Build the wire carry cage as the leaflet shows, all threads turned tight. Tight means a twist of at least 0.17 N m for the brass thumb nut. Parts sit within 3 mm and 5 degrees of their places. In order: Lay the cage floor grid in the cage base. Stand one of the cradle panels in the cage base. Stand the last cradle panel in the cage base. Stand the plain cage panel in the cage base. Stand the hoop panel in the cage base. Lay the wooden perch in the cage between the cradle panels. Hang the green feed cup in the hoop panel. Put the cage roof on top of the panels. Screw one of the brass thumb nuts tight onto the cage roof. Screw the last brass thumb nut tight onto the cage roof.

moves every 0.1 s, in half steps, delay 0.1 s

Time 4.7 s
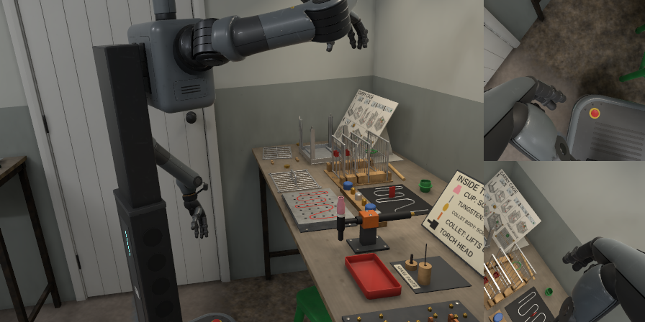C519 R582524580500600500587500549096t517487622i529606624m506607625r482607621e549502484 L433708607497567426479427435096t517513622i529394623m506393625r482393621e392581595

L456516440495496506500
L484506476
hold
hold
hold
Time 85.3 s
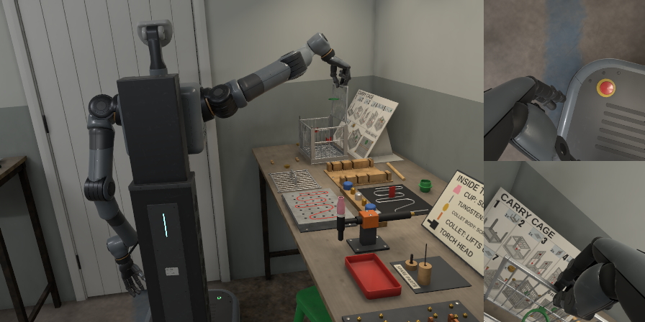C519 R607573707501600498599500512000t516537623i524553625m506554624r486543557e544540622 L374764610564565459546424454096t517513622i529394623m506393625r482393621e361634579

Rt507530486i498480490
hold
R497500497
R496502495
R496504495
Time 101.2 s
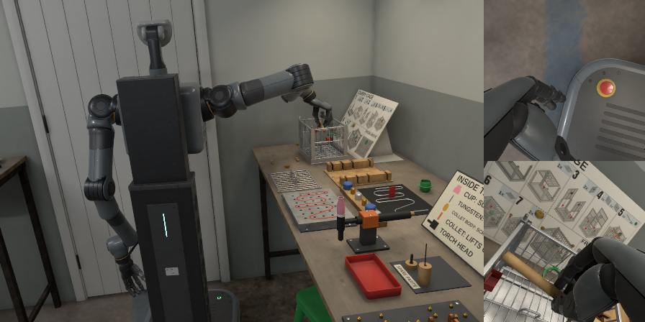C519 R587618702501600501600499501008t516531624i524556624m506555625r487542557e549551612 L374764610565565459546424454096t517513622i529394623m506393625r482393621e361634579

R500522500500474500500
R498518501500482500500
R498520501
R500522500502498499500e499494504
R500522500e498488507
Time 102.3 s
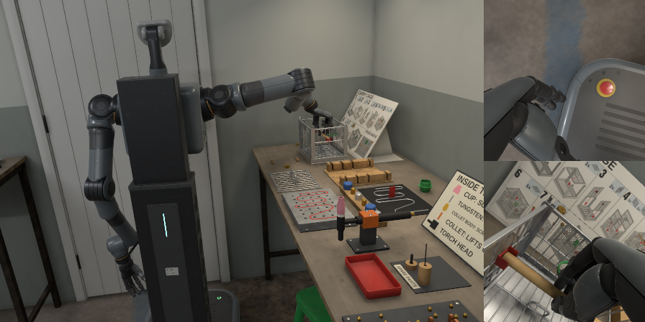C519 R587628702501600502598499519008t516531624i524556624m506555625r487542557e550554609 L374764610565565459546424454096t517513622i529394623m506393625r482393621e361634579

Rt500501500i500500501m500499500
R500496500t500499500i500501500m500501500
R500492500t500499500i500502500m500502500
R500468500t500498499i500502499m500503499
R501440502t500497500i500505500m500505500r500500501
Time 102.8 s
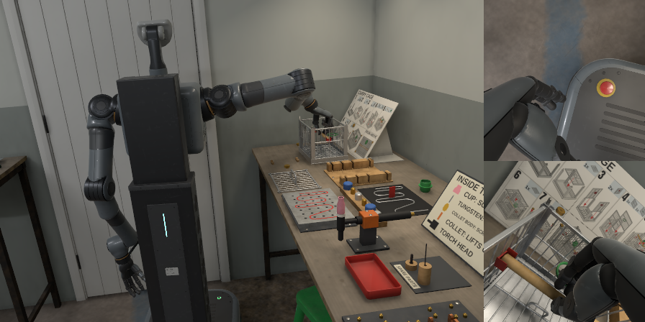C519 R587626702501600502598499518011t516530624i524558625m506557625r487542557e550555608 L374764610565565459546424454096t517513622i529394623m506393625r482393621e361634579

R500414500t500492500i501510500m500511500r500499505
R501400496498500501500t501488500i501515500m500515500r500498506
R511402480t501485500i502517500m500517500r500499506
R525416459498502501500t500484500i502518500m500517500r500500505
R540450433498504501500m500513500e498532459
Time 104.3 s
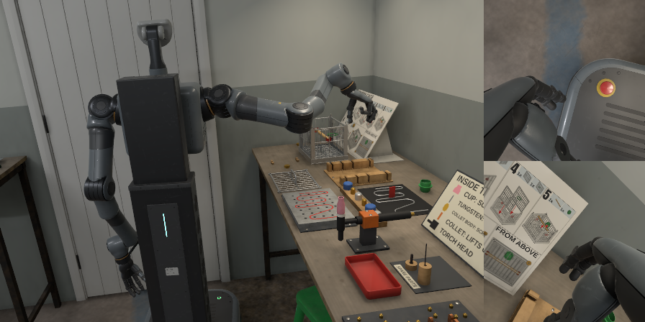C519 R619603651497600498600503509062t517507624i527585625m506586625r487540566e544580579 L374763610565565459546424454096t517513622i529394623m506393625r482393621e361633579

R554516406496506499500
R558514409496506499500e490514488
R558516409498506501500e493522498
R556516409498506501500
R555518408496506501500
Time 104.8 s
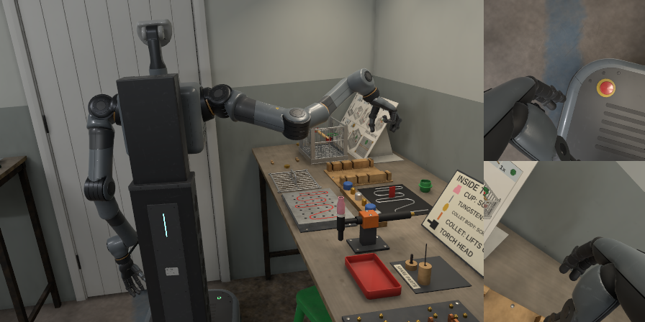C519 R634607626496600496600504503062t517507624i527585625m506586625r487540566e541584575 L374764610565565459546424454096t517513622i529394623m506393625r482393621e361633579

R555516408498506501500
R556514409498506501500
R556514409497506499500
R554516412496506499500
R552520417
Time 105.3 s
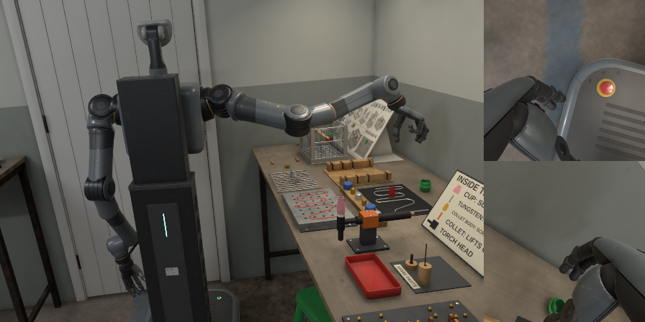C519 R649612600495600494600505498062t517507624i527585625m506586625r487540566e542582577 L374764610565565459546424454096t517513622i529394623m506393625r482393621e361633579

R548520424497504499500
R539524442497504499500
R526524461
R513514481
R505504494
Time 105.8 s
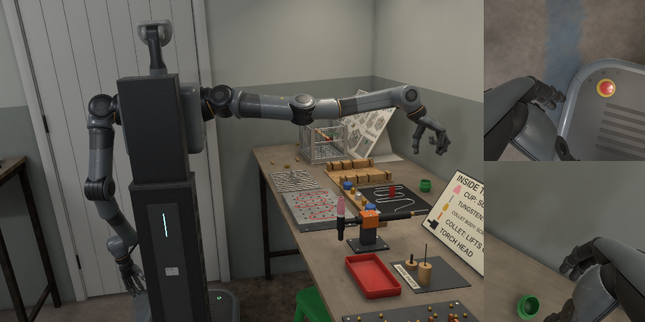C519 R660618584494600493600505495062t517507624i527585625m506586625r487540566e548575590 L374764610564565459546424454096t517513622i529394623m506393625r482393621e361633579

R502498499
hold
hold
hold
hold
hold
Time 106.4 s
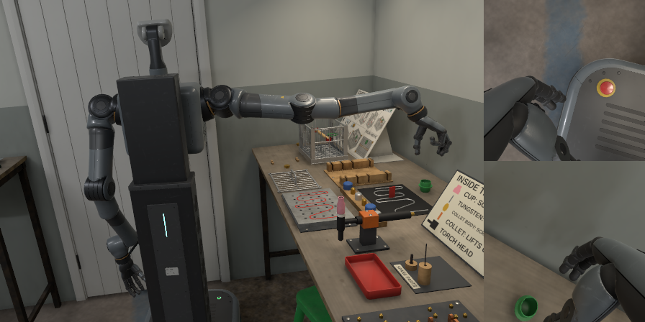C519 R660618584495600493600505495062t517507624i527585625m506586625r487540566e548575591 L374764610565565459546424454096t517513622i529394623m506393625r482393621e361633579

R501500502
hold
hold
hold
R500500500
R500508500e500506500 L500510500e500510500
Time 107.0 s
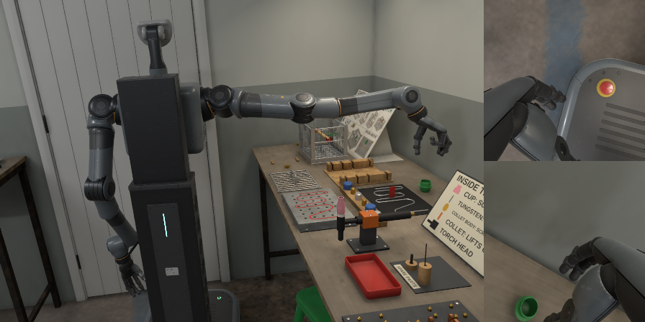C519 R660618584495600493600505495062t517507624i527585625m506586625r487540566e549575592 L374764610565565459546424454096t517513622i529394623m506393625r482393621e361633579

R498524501e499522498 L500524500e500524500
R500540500e499536498 L500540500e499538504
R500550500e501544502 L500550500e499546511
R499548498e501544502 L501548502e500546506
R498544501e500542500 L501544502e501544502
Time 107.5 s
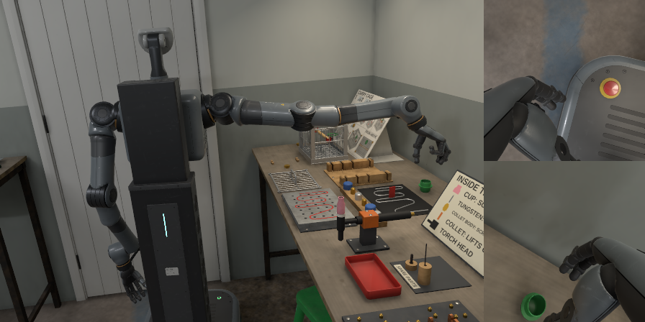C519 R660628584495600493600505495062t517507624i527585625m506586625r487540566e549582592 L374773610564565459546424454096t517513622i529394623m506393625r482393621e361641581

R500540500e500542500 L500542500e500542500
R500540500e500540500 L500540500e499540498
R500534500e500538500 L498532501e501536491
R500518500e499526498 L498518501e501526483
L500506500
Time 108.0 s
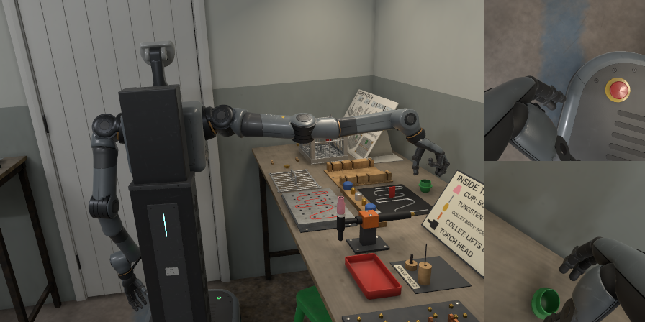C519 R660638584495600493600505495062t517507624i527585625m506586625r487540566e549594591 L374783610565565459546424454096t517513622i529394623m506393625r482393621e361653580

hold
hold
hold
R498506501t500499500i500499500m500499500
R497522499t500505500i499494500m500494500
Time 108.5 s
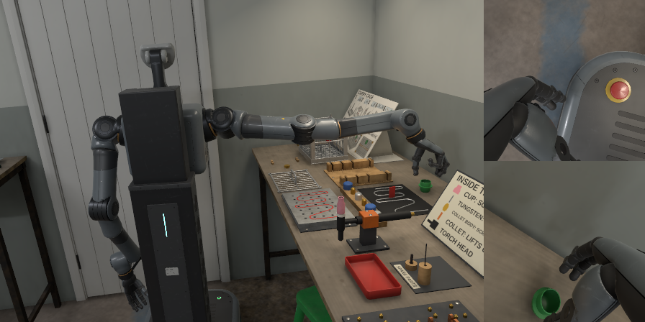C519 R660638584495600493600505495062t517507624i527585625m506586625r487540566e548595591 L374783610565565459546424454096t517513622i529394623m506393625r482393621e361653579

R496540499498502501500t500511500i499488500m500488500
R496544499i499488500m500488500
R497536499t500510500i499488500m500488500
R499520498t500510500i499489500m500489500
Rt500510500i500495500m500494500
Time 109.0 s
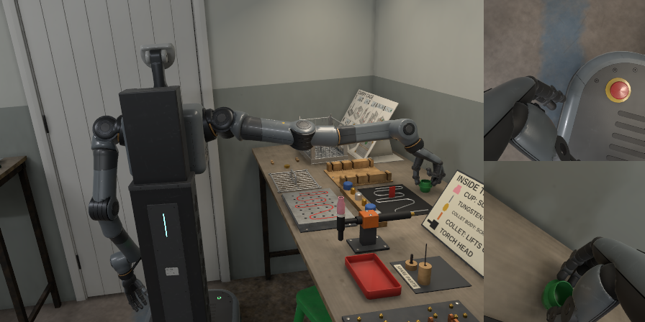C519 R659647583495600492600505494033t517519624i525569625m506569625r487540566e548599590 L374783610565565459546424454096t517513622i529394623m506393625r482393621e361653579

Rt500501499i500500499m500499499
Rt501505498i500499499m500498498r500500498
Rt501506498i500498499m500496498r500500497
Rr500500497
Rt501508499i500497500m500494499r500500497
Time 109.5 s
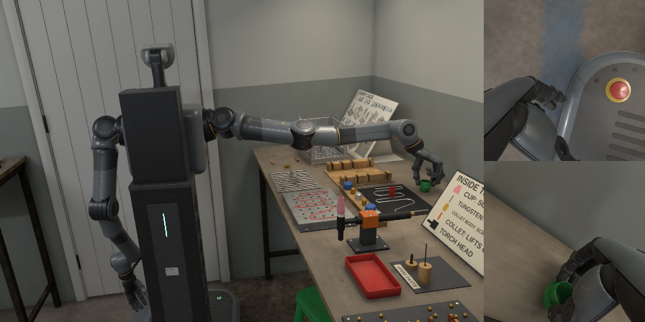C519 R659647583495600492600505494031t517521623i525567624m506569625r487540564e548599591 L374784610565565459546424454096t517513622i529394623m506393625r482393621e361653579

Rr500500497
Rr500500497
hold
Ri500497500m500493498r500501497
hold
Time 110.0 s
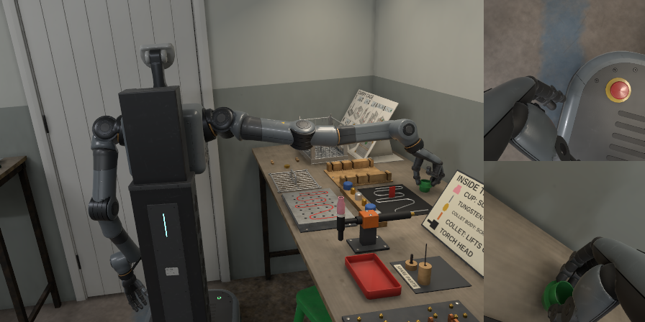C519 R659647583495600492600505494030t517521623i525566625m506569625r487541559e548599591 L374784610565565459546424454096t517513622i529394623m506393625r482393621e361653579

hold
Rr500501498
hold
R498498501 L500494500
R498490501e499488496 L500486500e500484500
R500476500e500474500 L500476500e499472504
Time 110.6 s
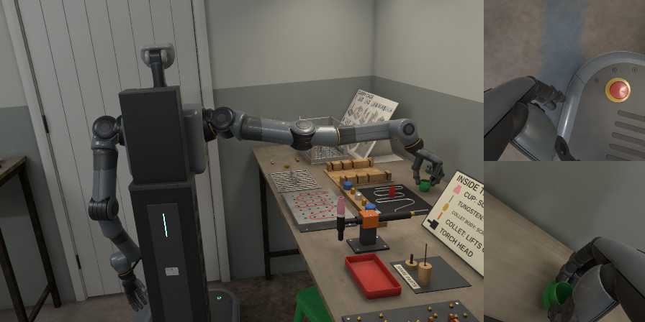C519 R659646583494600492600505494029t517521623i525566625m506567625r487542556e548598590 L374782610564565459546424454096t517513622i529394623m506393625r482393621e361652579

R500464500t500509499i500496499m500494498r500501500e501464502 L500466500e499464504
R498456501e499460498 L500458500e499458496
R500448500e499456496 L500448500e501454489
R500450500e499456498 L500450500e501456491
R500456500e500458500 L500458500e499458498
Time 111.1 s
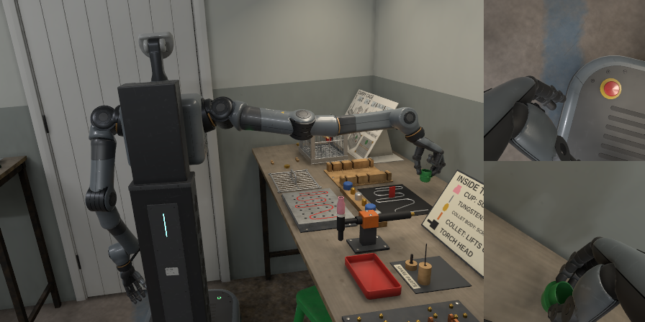C519 R659634583495600492600505494028t517521624i525566625m506567625r486543556e548587590 L374770610564565459546425454096t517513622i529394623m506393625r482393621e361641577

R500460500e500460500 L500462500e499460503
R500458500e500460500 L500460500e500460500
R500460500e500462500 L500460500e500460500
R500464500e500462500 L499462498e501462502
R500462500e500462500 L500462500e501460502
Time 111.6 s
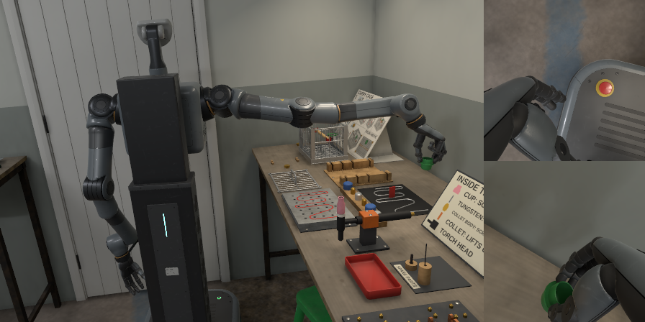C519 R659624583495600492600505494028t517521624i525566625m506567625r486543556e548578590 L374760610564565459546424454096t517513622i529394623m506393625r482393621e361632577

R500460500e500460500 L500462500e501460502
R498458501e499460498 L500460500e500460500
R500460500e499462498 L500460500e500460500
R500462500e500462500 L500462500e499462503
R500462500e500462500 L500462500e499460503
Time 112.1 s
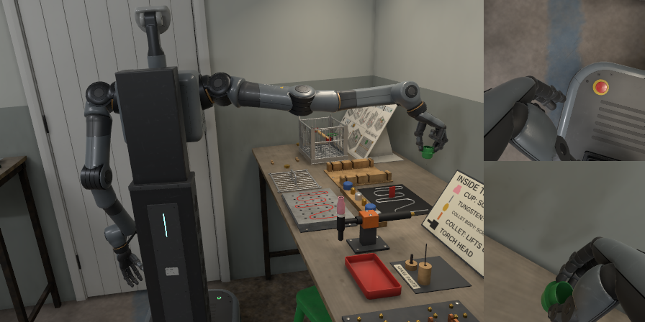C519 R659612583495600492600505494028t517521624i525566625m506567625r486543556e548565590 L374748610565565459546424454096t517513622i529394623m506393625r482393621e361619577

R500460500e500460500 L500460500e501460502
R500460500e500460500 L500460500e501460502
R500458500e500460500 L500460500e500460500
R500460500e500462500 L500460500e500460500
R500460500e500460500 L500460500e500460500
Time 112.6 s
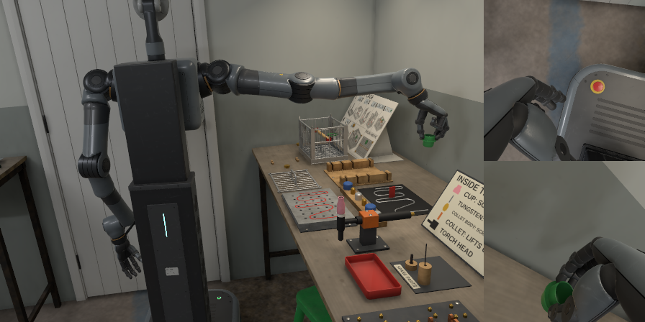C519 R659602583495600492600505494028t517521624i525566625m506567625r486543556e548556590 L374738610565565459546424454096t517513622i529394623m506393625r482393621e361610578

R500460500e499460498 L500460500e499460503
R500462500e500462500 L500464500e499462504
R498470501e501466502 L498470501e499466511
R498480501e499474503 L501480502e500474513
R500490500e501486502 L500490500e500486508
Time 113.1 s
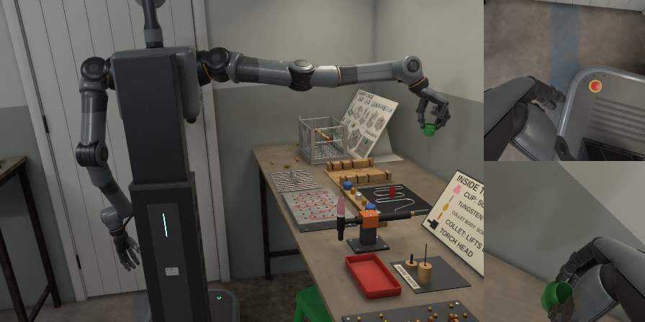C519 R659592584494600492600505494028t517521624i525566625m506567625r486543556e548544590 L374729610565565459546424454096t517513622i529394623m506393625r482393621e361599579

hold
hold
L500498500
hold
hold
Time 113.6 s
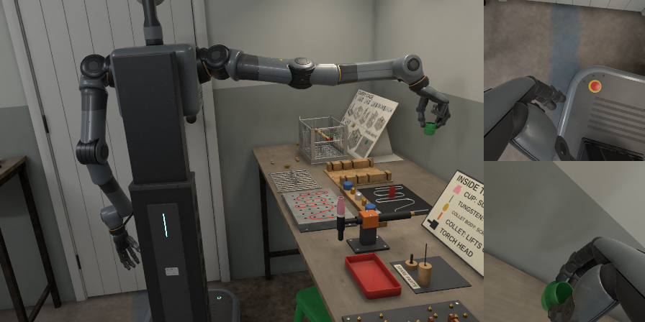C519 R659592583494600492600505494028t517521624i525566625m506567625r486543556e548544590 L374728610565565459546424454096t517513622i529394623m506393625r482393621e361598579

B506500500
R500498500 B519500500
B535500500
B547500501
B551500501
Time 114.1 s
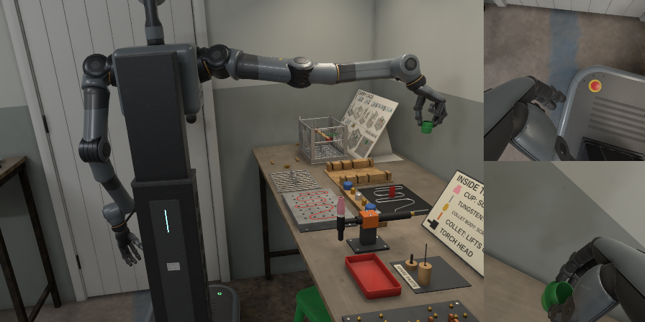C519 R659592596494600492600505494028t517521624i525566625m506567625r486543556e548544604 L374728623565565460546425453096t517513622i529394623m506393625r482393621e361598593

B548500501
B539500500
B524500499
hold
hold
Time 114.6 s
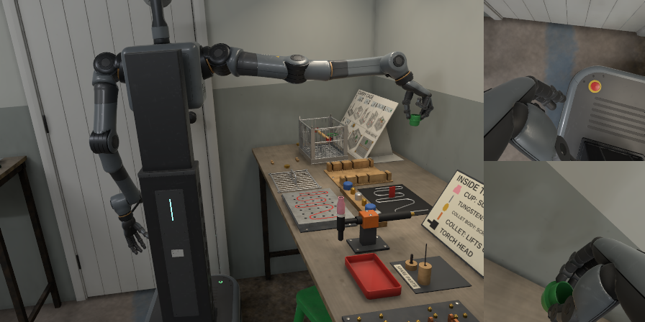C519 R659592615494599491600505494028t517521624i525566625m506567625r486543556e548544621 L374728641565564459546424454096t517513622i529394623m506393625r482393621e361598610

hold
hold
hold
hold
hold
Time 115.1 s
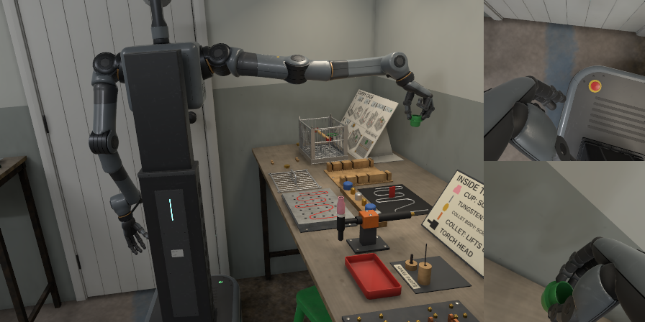C519 R659592614494600492600505494028t517521624i525566625m506567625r486543556e548544620 L374728640564565459546424454096t517513622i529394623m506393625r482393621e361598609

hold
R492486509502492499500
R483474526502482499500
R474476537503472501500
R467486544504464501500
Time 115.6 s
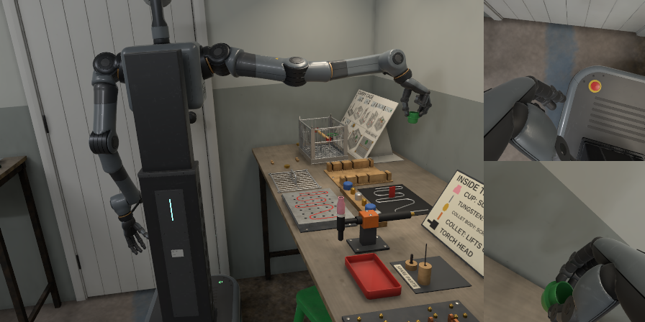C519 R656588619495600492600505506028t517521624i525566625m506567625r486543556e545546612 L374728640565565459546424454096t517513622i529394623m506393625r482393621e361598609

R465496549504462501500
R465502549504464501500
R465504551504462501500
R465504549503462501500
R463502549503462501500
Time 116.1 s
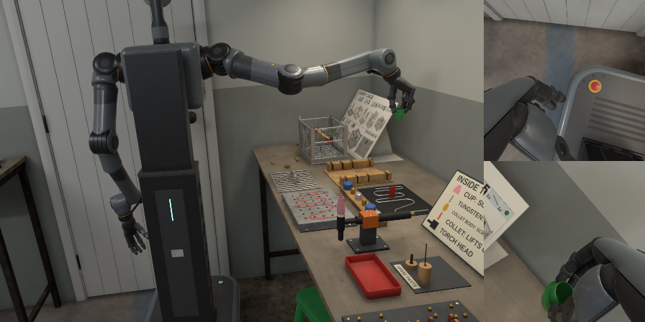C519 R647588632498600493591504541028t517521624i525566625m506567625r486543556e540551604 L374728640564565459546424454096t517513622i529394623m506393625r482393621e361598609

R465502549504462501500
R465504549504462501500
R465504551502464499500
R465502551502464499500
R465502549503462501500
